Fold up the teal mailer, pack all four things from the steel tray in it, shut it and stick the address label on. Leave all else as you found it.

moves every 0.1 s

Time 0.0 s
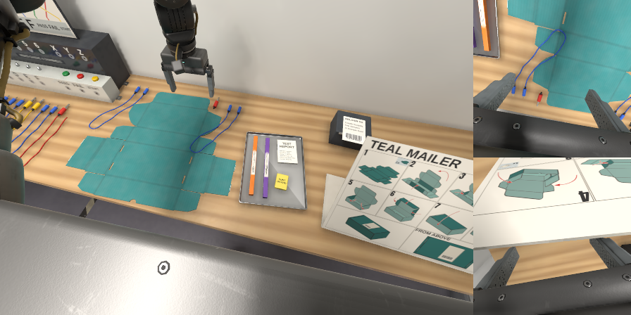C558 R661615307500600500402500520110e644511256 L466609377500600500402500520110e419522341

L500500500500500500486
L499504496500509500500
L497511489500523500476
L495516484500533500500
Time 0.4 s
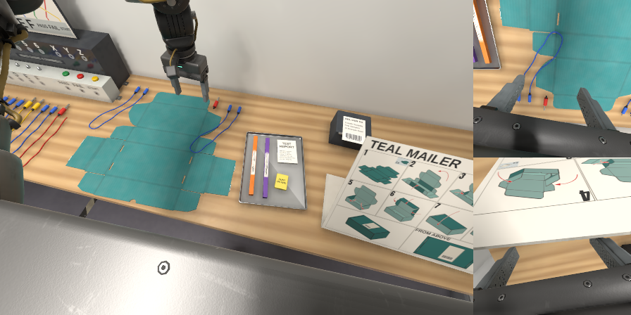C558 R661615307500600500402500520110e644511256 L465612374500600500409500540082e418523341

L494517483500536500485
L494517483500536500500e493502499
L495518484500536500487e494501499
L496519484500536500500e495504500
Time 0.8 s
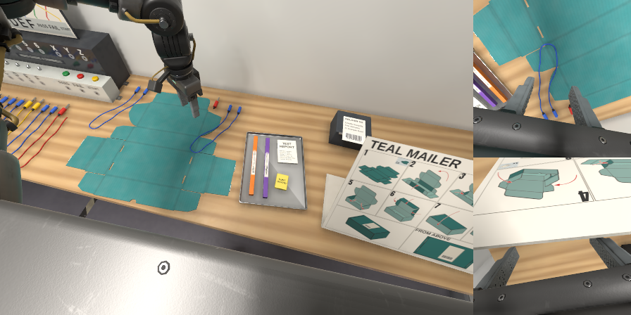C558 R661615307500600500402500520110e644511256 L463620368500600500441500581055e415524341

L496521484500536500488e494506500
L495524485500536500500e496508501
L495526485499536500490
L495529486499535500500e495520504
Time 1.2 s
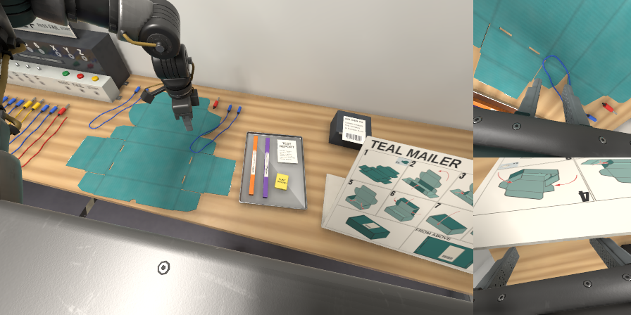C558 R661615307500600500402500520110e644511256 L461630361500600500490500600033e413527341

L496533487500535500491e495526505
L495536488500536500500e494527504
L495537488500536499500e494532503
L497528491500527499500e496525502
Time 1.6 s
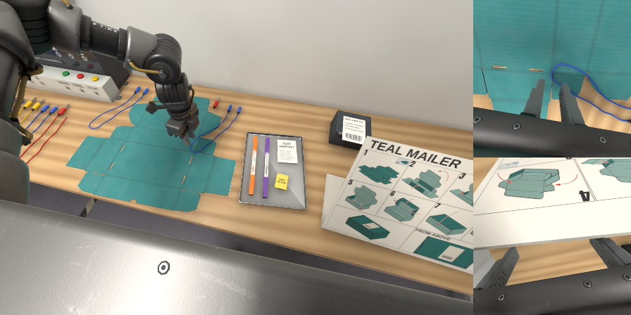C558 R661616307500600500402500520110e644511256 L459645356500600499539501592024e411539343

L499513496501513500500e499512501
L500503499
L500499499500500500500
hold
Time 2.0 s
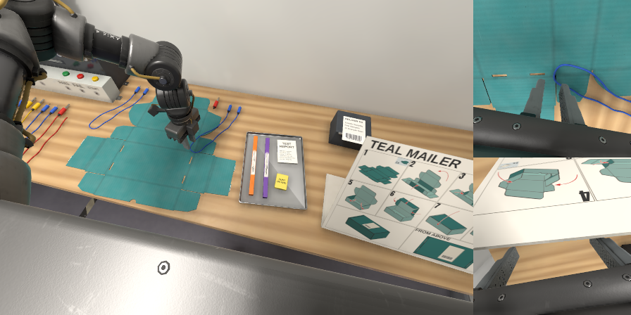C558 R661616307500600500402500520110e644511256 L459647356500600500545500589024e410542343

L500500500500499500497
L500508501500499500497
L500519502500498500500
L500527502500498500500
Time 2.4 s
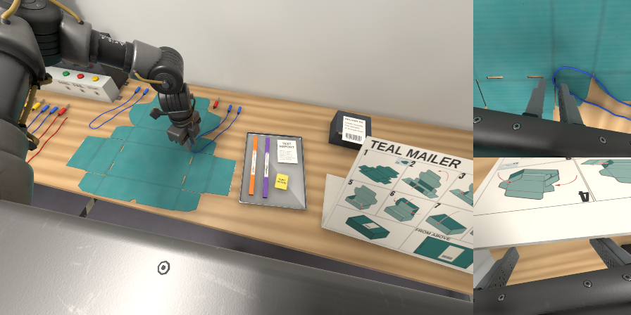C558 R661615307500600500402500520110e644511256 L459652356500600500543500590021e411545344

Re500500500 L501529502500498500500e502528501
L501524502e500527500
L500517501500499500500e501517500
L499509500
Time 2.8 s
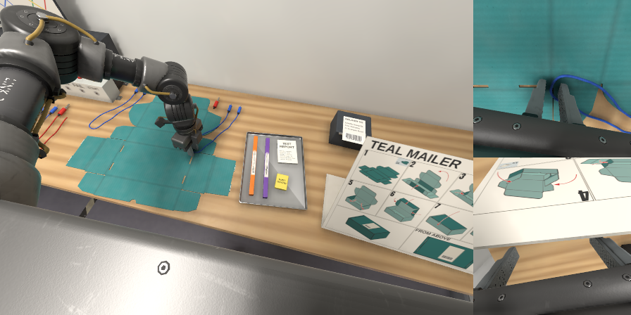C558 R661615307500600500402500520110e644511256 L460661357500600500542501591021e412554344

hold
L500501500500500500479
hold
L500501499500500500500
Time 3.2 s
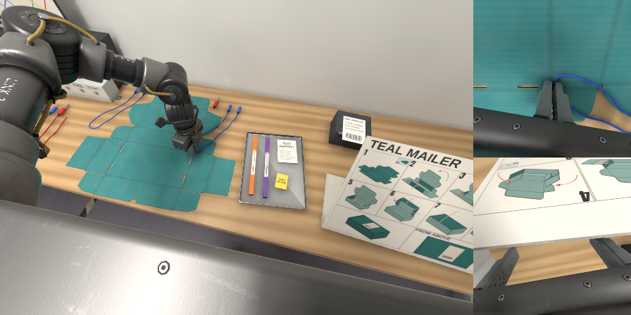C558 R661615307500600500402500520110e644511256 L459661357500600500542500591003e412555344

L499501499
hold
hold
L503487498500499500500
L509475495500497500500
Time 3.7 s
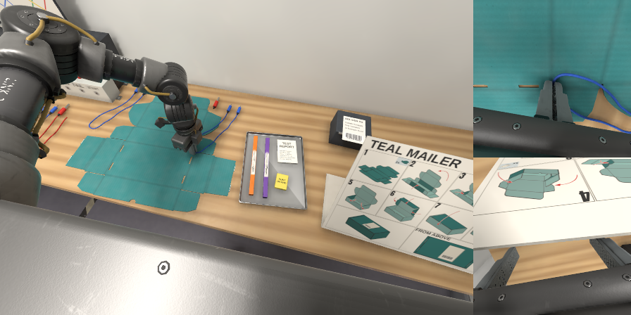C558 R661615307500600500402500520110e644511256 L459660357500600500542500591003e412554344

L522473492500494500500
L535480488500492500500
L543489488500490500500
L547495489500488500500e542499507
